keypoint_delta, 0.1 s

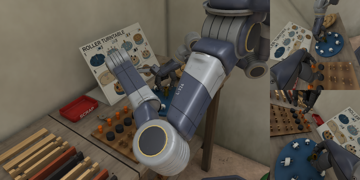R 91 543 859, 0 100 0, -100 0 8, 15, tips 14 31 124, 23 61 125, 5 62 125, -10 43 56, -22 42 51. L -37 481 704, 0 100 0, -17 0 -99, 17, tips 15 -24 124, 15 -70 126, 6 -43 74, -10 -40 66, -21 -39 59. Base. Camera 1413, -5 53 85, 100 9 0

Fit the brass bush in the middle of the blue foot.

R500515500485501501514501498t503520493i498489496m500492497r500500500l501499501 L500500500499500495501500504t500500500i500500500m500500500r500500499l500500500 B500500500
